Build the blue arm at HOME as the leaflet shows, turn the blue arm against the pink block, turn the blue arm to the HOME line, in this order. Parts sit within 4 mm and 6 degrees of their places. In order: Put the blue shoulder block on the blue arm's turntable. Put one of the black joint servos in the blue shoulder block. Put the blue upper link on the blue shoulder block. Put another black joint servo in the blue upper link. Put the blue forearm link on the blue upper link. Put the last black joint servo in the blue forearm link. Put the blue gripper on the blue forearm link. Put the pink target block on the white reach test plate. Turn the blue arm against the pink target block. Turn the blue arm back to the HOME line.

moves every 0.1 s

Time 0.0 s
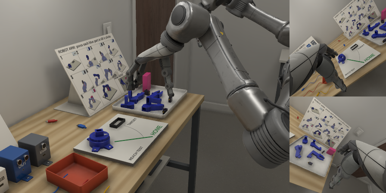C521 R547573599500600500412500547104t509490633i525612635m507613635r489613631e618538658 L508579468500600500588500453104t509510633i525388635m507387635r489387631e572581400

R502499500 L502499500
R502497500 L502496500
R501491500e499493500 L502490500e499490500
R501483501e499485500 L501482501e500482500
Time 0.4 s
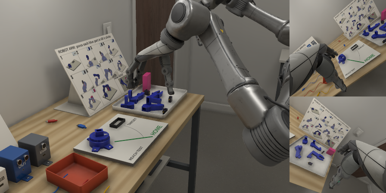C521 R547571599500600500412500547104t509490633i525612635m507613635r489613631e618537658 L508576468500600500588500453104t509510633i525388635m507387635r489387631e572580400

R502475501e499478500 L502476501e499476500
R502471501e499476499 L502471500e499473501
R502472500e499476499 L502472500e499473501
R501476500e499478499 L501475500e499476500
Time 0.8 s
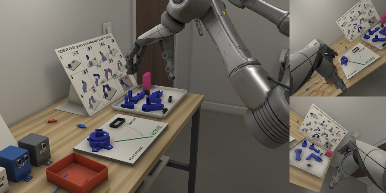C521 R547560599500600500412500547104t509490633i525612635m507613635r489613631e618526658 L508565468500600500588500453104t509510633i525388635m507387635r489387631e572569400

R501479500e499480499 L501479501e500479500
R501481500e499482500 L502480501e500480500
R502481500e499482500 L502480500e500480500
R502480501e499481500 L502480500e500480500
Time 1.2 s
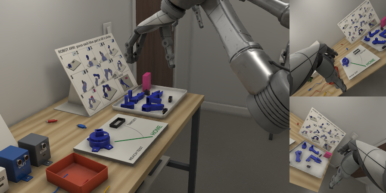C521 R547553599500600500412500547104t509490633i525612635m507613635r489613631e618518658 L508558468500600500588500453104t509510633i525388635m507387635r489387631e572561400

R502483501e499482501 L502483500e500482500
R502490501e498489501 L502490501e500489499
hold
hold
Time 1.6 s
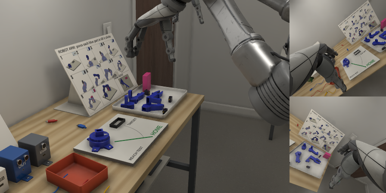C521 R547548599500600500412500547104t509490633i525612635m507613635r489613631e618513658 L508554469500600500588500453104t509510633i525388635m507387635r489387631e573556400

hold
hold
L502498500
R502499500 L502498500i499500500m500503500
Li497500500m499521497r499514501
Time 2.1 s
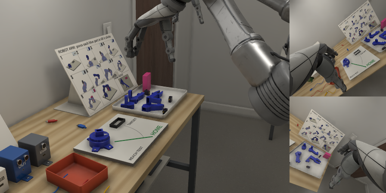C521 R547548599500600500412500547104t509490633i525612635m507613635r489613631e618513658 L508554468500600500588500453104t509510633i525388635m507388635r489387631e572556400

Li494500500m499551481r499542493
Li493500500m500559454r500565465
Lm501542451r501554446
Lm501516465r502527452
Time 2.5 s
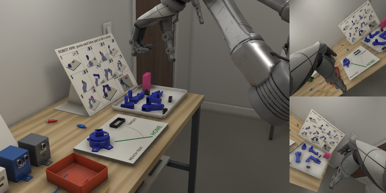C521 R547548599500600500412500547104t509490633i525612635m507613635r489613631e618513658 L508554468500600500588500453077t509510633i518388634m505446604r487443612e572556400

hold
Lm500500496r501501492
Lt500497501i499501500r500500495
R508501508500499500500 L500503509499503501500t501494501i499504501m500500499
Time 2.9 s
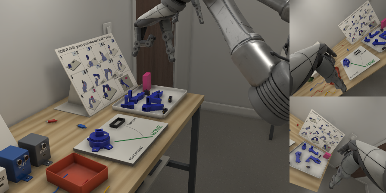C521 R547548599500600500412500547104t509490633i525612635m507613635r489613631e618513658 L508554468500600500588500453072t509510633i517390635m506453581r490457574e572556400

R516503518500498500500 L498509521497506502500t501491501i499507501
R526505530500496500500 L496514535496510503500t502490500i500508500
R533507539500495500500 L494519546495514505500t501491500
R537509544499495500500 L493522551495516506500t501491499i500503498
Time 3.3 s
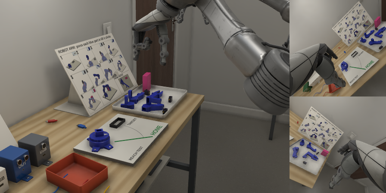C521 R554550607500600500410500544104t509490633i525612635m507613635r489613631e630516668 L506559478498600495583499444056t510499634i516400637m506453580r489457572e569549402

R538509544499494500500 L492523551495516506500t502491500i500504499e482469515
R537508543500494500500 L492524548496516506500t502490500i500507500e473492521
R536508542500495500500 L492524548497516507500t502489500i500510500
R536509542500495499500 L491525550498516507500t502490500i500511500
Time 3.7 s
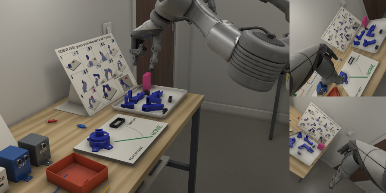C521 R570554628499600500406499535104t509490633i525612635m507613635r489613631e656522679 L501570501487598488566499424039t513486634i516408636m506453580r489457572e559544410

R537509543500494499500 L491524552498516507500t502491500i500510499
R537508544500494500500 L492524552497517508500t501492500i500510500
R538508544500495500500 L494524552497517508500t501493500i500510500
R537509543500495500500 L493524550497516508500i500505500
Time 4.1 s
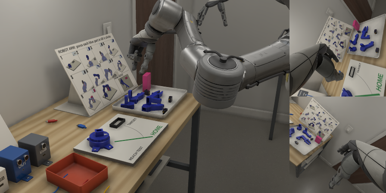C521 R585558646500600500404499527104t509490633i525612635m506613635r489613631e685524681 L496580522474596487546501411023t514476634i516421636m506453580r489457572e544559425

R536508542499495500500 L492524550497516508500t500499500i500505500
R532507537499495500500 L492525550497516508500t500501500
R526506530500496500500 L492525549498516508500t500492498i501511498m500500498r500499498
R516504518 L491525548499516508500t500499500i500501500m501500500r500499500
